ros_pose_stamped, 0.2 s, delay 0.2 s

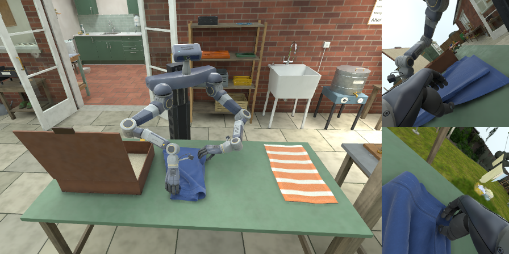R 525 -365 821, 2 -1 -100, 86 -52 2, 17, tips 15 28 125, 21 60 125, 4 61 125, -13 55 122, -28 57 109. L 391 -87 848, -28 -43 -86, 47 72 -51, 46, tips 15 -17 124, 21 -78 125, 4 -78 125, -13 -79 122, -27 -81 109. Base. Camera 1283 -702 1744, -74 43 -52, 51 86 -2
right_pose: {position: {x: 0.5254, y: -0.3651, z: 0.8206}, orientation: {x: 0.871, y: 0.491, z: 0.006, w: 0.008}}
right_gripper: {position: 0.0171}
right_thumb: {thumb_x: 0.0148, thumb_y: 0.0283, thumb_z: 0.1248}
right_index: {index_x: 0.0209, index_y: 0.0597, index_z: 0.1250}
right_middle: {middle_x: 0.0041, middle_y: 0.0611, middle_z: 0.1247}
right_ring: {ring_x: -0.0126, ring_y: 0.0551, ring_z: 0.1215}
right_little: {little_x: -0.0276, little_y: 0.0573, little_z: 0.1092}
left_pose: {position: {x: 0.3908, y: -0.0867, z: 0.8481}, orientation: {x: -0.274, y: -0.924, z: 0.256, w: 0.077}}
left_gripper: {position: 0.0456}
left_thumb: {thumb_x: 0.0150, thumb_y: -0.0174, thumb_z: 0.1243}
left_index: {index_x: 0.0209, index_y: -0.0775, index_z: 0.1254}
left_middle: {middle_x: 0.0040, middle_y: -0.0784, middle_z: 0.1254}
left_ring: {ring_x: -0.0129, ring_y: -0.0789, ring_z: 0.1217}
left_little: {little_x: -0.0273, little_y: -0.0811, little_z: 0.1090}
base: {forward: 0.0000, left: 0.0000, turn_left: 0.000}

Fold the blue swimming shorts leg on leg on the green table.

right_pose: {position: {x: 0.5258, y: -0.3663, z: 0.8176}, orientation: {x: 0.871, y: 0.491, z: 0.006, w: 0.010}}
right_gripper: {position: 0.0140}
right_thumb: {thumb_x: 0.0154, thumb_y: 0.0318, thumb_z: 0.1245}
right_index: {index_x: 0.0209, index_y: 0.0602, index_z: 0.1251}
right_middle: {middle_x: 0.0041, middle_y: 0.0613, middle_z: 0.1248}
right_little: {little_x: -0.0276, little_y: 0.0573, little_z: 0.1093}
left_pose: {position: {x: 0.3532, y: -0.0786, z: 0.8468}, orientation: {x: -0.280, y: -0.942, z: 0.177, w: 0.051}}
left_gripper: {position: 0.0455}
left_thumb: {thumb_x: 0.0150, thumb_y: -0.0164, thumb_z: 0.1243}
left_index: {index_x: 0.0207, index_y: -0.0763, index_z: 0.1254}
left_middle: {middle_x: 0.0040, middle_y: -0.0767, middle_z: 0.1252}
left_ring: {ring_x: -0.0130, ring_y: -0.0777, ring_z: 0.1217}
left_little: {little_x: -0.0273, little_y: -0.0791, little_z: 0.1090}
base: {forward: -0.0001, left: 0.0002, turn_left: 0.000}
